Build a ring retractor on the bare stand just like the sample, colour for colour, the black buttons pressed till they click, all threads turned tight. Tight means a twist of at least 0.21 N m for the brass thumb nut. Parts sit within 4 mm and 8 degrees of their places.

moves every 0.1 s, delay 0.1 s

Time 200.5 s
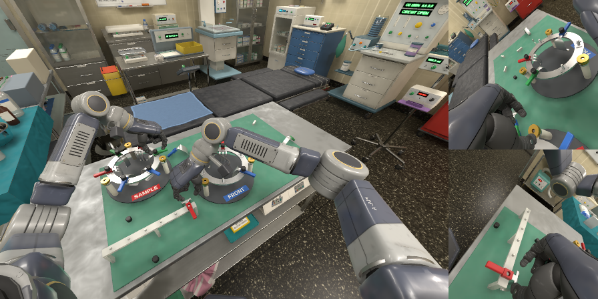C543 R469617327500600500414500449017t515524624i515569626m507543574r490540566l478539559e562575315 L437604370500600500418500443017t515476625i515430625m506457574r490459566l478461559e397592294

hold
R502500499
hold
R501500499
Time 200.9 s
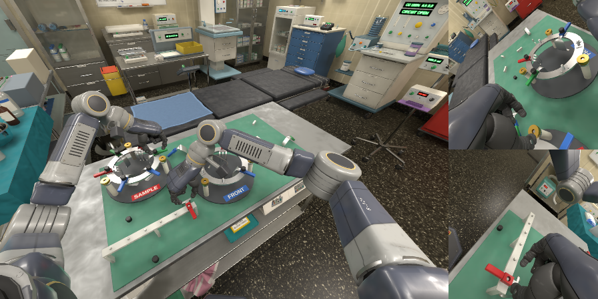C543 R469617327500600500414499448017t515524624i515569626m507543574r490540566l478539559e561575315 L437604370500600500418500443017t515476625i515430625m506457574r490459566l478461559e397592294

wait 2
R502500498
hold
R502500499
hold
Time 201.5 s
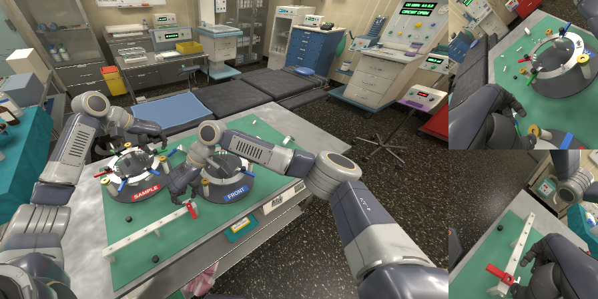C543 R469617326500600500414500448017t515524624i515569626m507543574r490540566l478539559e561575315 L437604370500600500418500443017t515476625i515430625m506457574r490459566l478461559e397592294

hold
R500506499 L496496488500503500500
R500512499501499499500e497502500 L490495475500505500500
R500516498e498504499 L482500460500508500500
R500518499t500503500i500495500e499508498 L475506448500512500500
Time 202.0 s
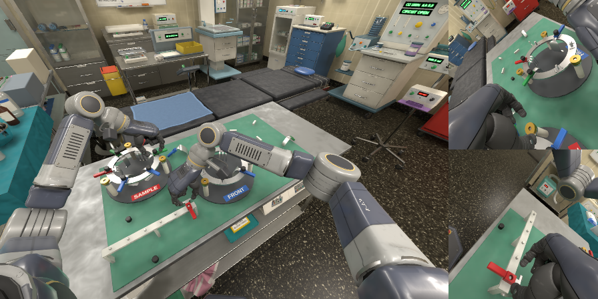C543 R469621326500600501415501448017t515524624i515569626m507543574r490540566l478539559e560576314 L434603363500600501415500447017t515476625i515430625m506457574r490459566l478461559e394595287

R501517499t500511500i501488500e499508498 L472512442500514500500e487517459
R501513499t500511500i501491500 L473517441499514500500e481508450
R501507499t500504500i501493500 L475527445499513500500e479500443
Ri500496499 L478538451499511500500e486501443
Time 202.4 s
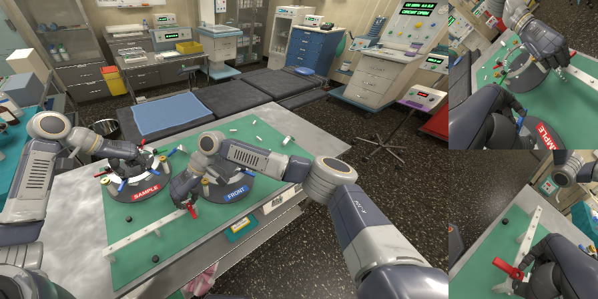C543 R469627327500600500415500448005t515532625i516560626m507543574r490540566l478539559e560579314 L422609339500600501406500465017t515476625i515430625m506457574r490459566l478461559e386599266

Rt501506498i501492497m500500499r500501498l500500499 L483548462499509500500e498509453
Rt501513496i502487495m500500497r500500497l501500497 L489552475499506500500e509517467
Rt501515495i502487495r500500497 L495545487499503500500e512517481
Ri502486495m500500497r500500497l501501497 L499532495
